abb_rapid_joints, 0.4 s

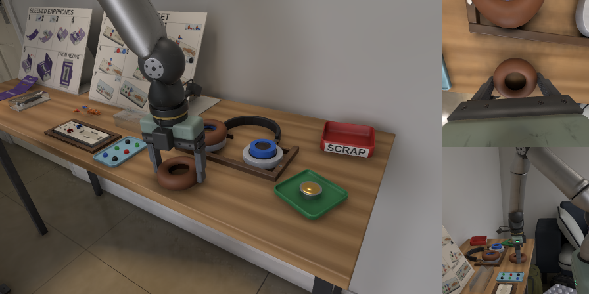R joints 17 42 -24 120 37 26 100, 387 -258 18, 0 0 -100, 18 -98 0, 89. Torso joints 500. Camera 29 -608 374, 70 48 -53, 53 -84 -6
MoveAbsJ [16.6,41.5,-23.6,119.9,37.3,26.0,100.2], vmax, fine, tool0;
g_MoveTo 88.7;
Set_torso [499.9];

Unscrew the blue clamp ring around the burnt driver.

MoveAbsJ [16.3,41.5,-23.8,120.2,37.3,25.6,100.4], vmax, fine, tool0;
g_MoveTo 109.7;
